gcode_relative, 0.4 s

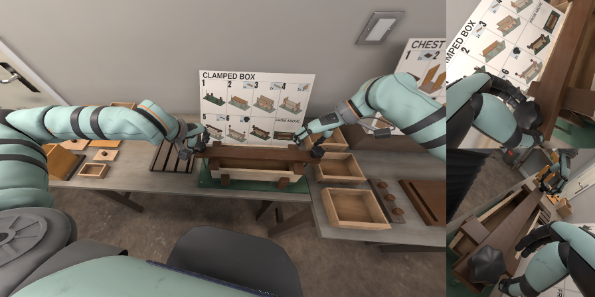R 468 -179 163, 0 0 -100, -14 99 0, 43, tips 12 12 104, 18 68 105, 3 68 105. L 392 159 163, 0 -1 -100, -93 37 0, 44, tips 13 -11 105, 18 -68 105, 3 -68 105. Base. Head 12 48. Camera 129 17 550, 56 14 -81, 21 -98 -2

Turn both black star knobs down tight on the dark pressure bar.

T1 G91 G1 X-24.0 Y-23.9 Z0.2 A0.0 B0.0 C0.0 S44.3
T1 M100 (thumb) 1.0 -0.4 0.0
T2 G91 G1 X-0.5 Y-0.7 Z0.3
